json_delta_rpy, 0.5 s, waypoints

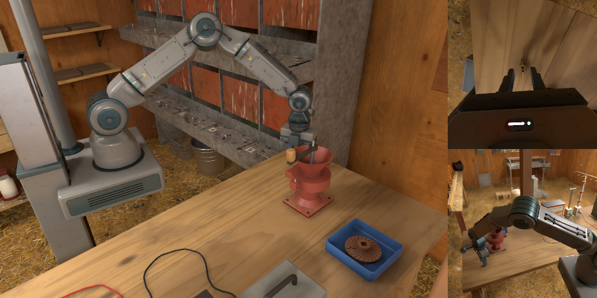R 611 -219 44, 1 0 -100, 52 -85 0, 34. Base. Camera -3 -961 638, 36 79 -50, 89 -45 -6

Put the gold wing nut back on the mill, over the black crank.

{"arm": {"position": {"x": 1.8, "y": -0.9, "z": -28.0}, "rotation": {"roll": 0.0, "pitch": 0.3, "yaw": -0.5}}, "base": {"forward": -0.1, "left": 0.0, "turn_left": 0.0}}
